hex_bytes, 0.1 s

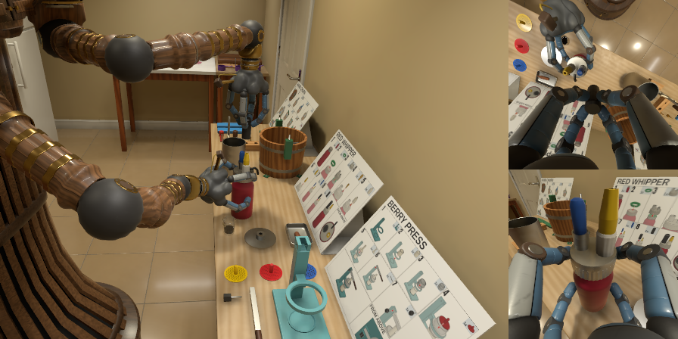R -7 655 1099, 65 32 68, 35 67 -65, 96, tips 0 -59 178, 58 1 178, 4 57 178, -56 -6 178. L 3 446 1172, 1 100 0, -97 1 24, 25, tips 0 22 178, 22 0 178, 0 -22 178, -22 0 178. Base. Camera 783, 3 47 88, 100 -6 0

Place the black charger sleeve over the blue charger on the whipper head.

8028017F98008008009608008008008008008008008008008008008008A27F88717FE8117E3F29800800800800800800800800800800800800800800800
